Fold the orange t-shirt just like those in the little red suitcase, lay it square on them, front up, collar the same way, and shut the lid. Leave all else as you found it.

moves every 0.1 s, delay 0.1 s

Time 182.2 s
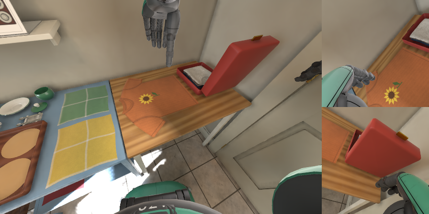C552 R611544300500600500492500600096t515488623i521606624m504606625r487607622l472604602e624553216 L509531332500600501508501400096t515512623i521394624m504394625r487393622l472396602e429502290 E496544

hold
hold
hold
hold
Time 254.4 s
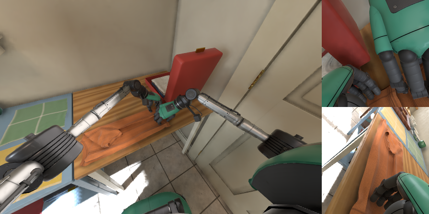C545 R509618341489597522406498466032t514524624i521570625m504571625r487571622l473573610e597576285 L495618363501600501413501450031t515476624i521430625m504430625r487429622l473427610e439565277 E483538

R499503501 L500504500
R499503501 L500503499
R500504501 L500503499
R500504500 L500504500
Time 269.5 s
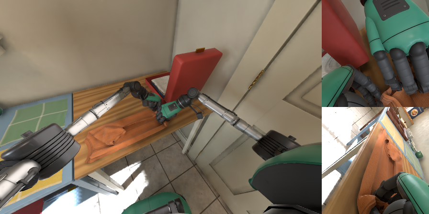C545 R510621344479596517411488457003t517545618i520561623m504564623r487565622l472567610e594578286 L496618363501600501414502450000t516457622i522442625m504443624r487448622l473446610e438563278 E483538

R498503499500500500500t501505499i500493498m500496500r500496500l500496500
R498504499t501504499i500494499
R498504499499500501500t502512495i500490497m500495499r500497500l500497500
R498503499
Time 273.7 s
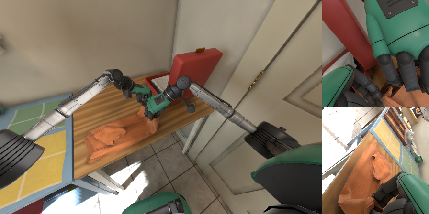C545 R495600334486597520410496457000t516542623i521558626m504557626r487551621l473552610e589575293 L483599356505600503413506450000t516457622i522442625m504443624r487448622l473446610e418562272 E483538

R486486491500500498500 L487487492500500498500e484496493
R486486492501500498500 L487487492
R486487492500500498500 L486488492501500498500
R486488492500500498500 L486488492
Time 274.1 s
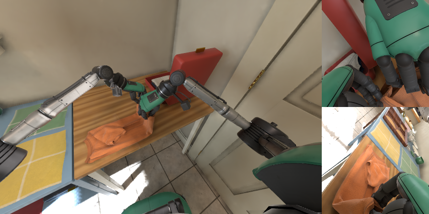C545 R490594330489597521410499457000t516542623i521558626m504557626r487551621l473552610e584574297 L477593352507600504414508450000t516457622i522442625m504443624r487448622l473446610e412561268 E483538

R487488492500500498500 L486488492
R487488492501500498500 L487488492500500499500
R487489492501500498500 L487489493501500498500l500501500
R487490493500500498500 L487490493
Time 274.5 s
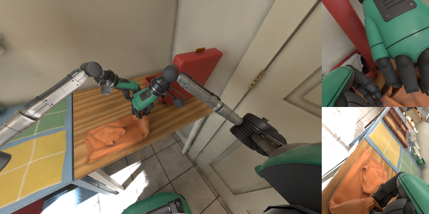C545 R484590327493597521410502457000t516542623i521558626m504557626r487551621l473552610e578573300 L472588349509599505414511450000t516457622i522442625m504443624r487448622l473446610e406560265 E483538

R488491493500500498500 L488491493500500498500r500501500
R489491494500500498500 L489491493
R489491493 L489492493500500499500
R489492493500501499500 L490492494501500499500
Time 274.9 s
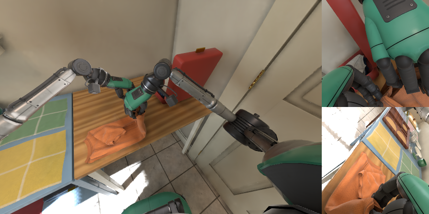C545 R479586324496598521410505457000t516542623i521558626m504557626r487551621l473552610e573572303 L467585346512599506414513450000t516456622i522442625m504443624r487448622l472447610e402560261 E483538

R490493494 L490494494
R491493495500500498500 L491494494
R493495496 L493495496500500499500
hold
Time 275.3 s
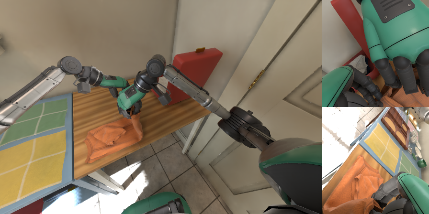C545 R475583322497598521410507457000t516542623i521558626m504557626r487551621l473552610e568571305 L462582344513599507414515451000t516456622i522442625m504443624r487449622l472447610e399560258 E483538

hold
hold
hold
hold
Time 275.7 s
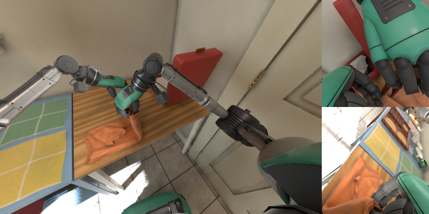C545 R474582322498598521410508457000t516542623i521558626m504557626r487551621l473552610e567571306 L462581343514599507414515451000t516456622i522442625m504443624r487449622l472447610e398560258 E483538

hold
R499500499
R496499497501500500500 L496499497
R492498495501500499500 L492499495501500499500
R489498493501500498500 L488500493
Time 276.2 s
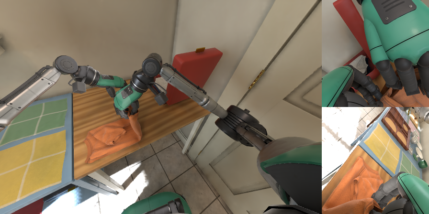C545 R473582321498598522410508457000t516542623i521558626m504557626r487551621l473552610e566571305 L461581343514599507414515451000t516456622i522442625m504443624r487449622l472447610e398560257 E483538

R487499493501500498500 L487500493501500498500
R486499493502500498500 L487500492501500498500
R487499493 L487500492501500498500
R486499492501500498500 L487500492501500498500
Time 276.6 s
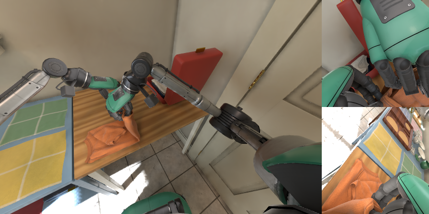C545 R468582318501597524410512458000t516542623i521558626m504556626r487551621l473552610e561570307 L456581340516598509415519451000t516456622i522442625m504443624r487449622l472447610e395561253 E483538

R486500491501500498500 L487500492501500498500
R486502491502500497500 L485502492501500498500
R486504491501500497500 L486505491501500498500
R485507492501500497500 L486508492502500498500e491501484
